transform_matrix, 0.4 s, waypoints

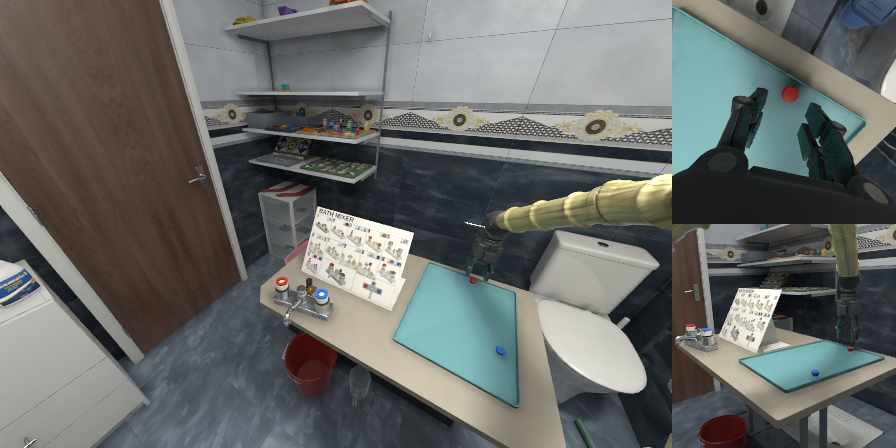R 818 -571 76, 2 0 -100, -36 -93 -1, 52. Base. Camera 140 -1 703, 86 0 -51, 0 -100 0
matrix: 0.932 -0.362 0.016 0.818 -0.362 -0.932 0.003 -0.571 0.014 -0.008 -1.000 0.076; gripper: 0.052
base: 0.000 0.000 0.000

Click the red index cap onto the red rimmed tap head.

matrix: 0.932 -0.363 0.015 0.815 -0.363 -0.932 0.003 -0.575 0.013 -0.008 -1.000 0.032; gripper: 0.043
